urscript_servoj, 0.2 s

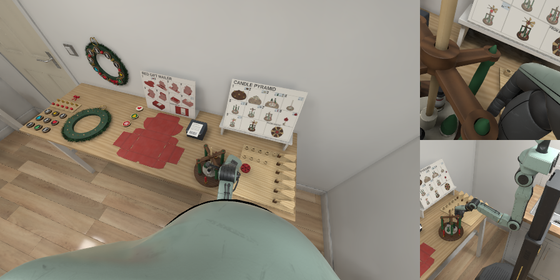R joints -7 -8 111 -7 -65 27, 534 64 89, 5 17 -98, 96 -27 1, 0, tips 20 42 148, 22 67 150, 8 54 76, -13 51 67. Torso joints 784. Base. Camera 100 22 936, 57 18 -80, 30 -95 0
servoj([-0.1252, -0.1417, 1.9396, -0.1154, -1.1356, 0.4711])
rq_move(255)
set_thumb([0.020, 0.042, 0.148])
set_index([0.022, 0.067, 0.150])
set_middle([0.008, 0.054, 0.076])
set_ring([-0.013, 0.051, 0.067])
set_torso([0.784])
set_base([0.000, 0.000, 0.0000])

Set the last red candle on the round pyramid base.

servoj([-0.1253, -0.1429, 1.9174, -0.1167, -1.1128, 0.4741])
set_thumb([0.021, 0.056, 0.144])
set_index([0.024, 0.053, 0.145])
